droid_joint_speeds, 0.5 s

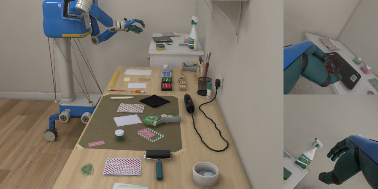R joints 86 82 -110 130 148 57 -51, 601 -187 295, 76 20 -61, 59 16 79, 45, tips 15 17 124, 21 76 126, 5 77 126. L joints 5 14 -25 126 -44 -77 128, 570 194 214, 93 -20 -32, -21 -98 0, 9, tips 18 -28 124, 16 -58 124, 7 -46 61. Torso joints 595. Base. Camera 833 -2465 693, -9 92 -38, 100 10 0

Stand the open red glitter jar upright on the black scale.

[0.00, 0.00, 0.00, 0.00, 0.00, 0.00, 0.00, 0.53, 0.000, 0.000, 0.000, 0.000, 0.000, 0.000, 0.000, 0.000, 0.000, 0.00, 0.00, 0.00, 0.00, 0.00, 0.00, 0.00, 1.00, 0.000, 0.000, 0.000, 0.000, 0.000, 0.000, 0.000, 0.000, 0.000, 0.000, 0.000, 0.199, -0.003]
